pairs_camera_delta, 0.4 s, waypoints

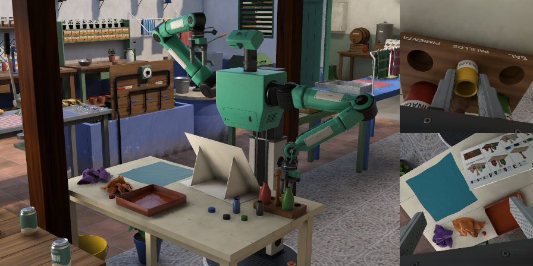R -7 -359 2594, 4 96 26, 49 21 -84, 110. L 384 283 2335, -13 99 9, 77 15 -62, 29. Base. Camera 887, -1 -97 -24

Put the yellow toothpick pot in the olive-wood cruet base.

R: position x=+0 y=+0 z=-1 rotation rx=-0.1 ry=-0.5 rz=-0.3 | L: position x=+0 y=+0 z=+0 rotation rx=+0.2 ry=+0.1 rz=-0.3 grip=+12 | base forward=+0 left=+0 turn_left=+0.0
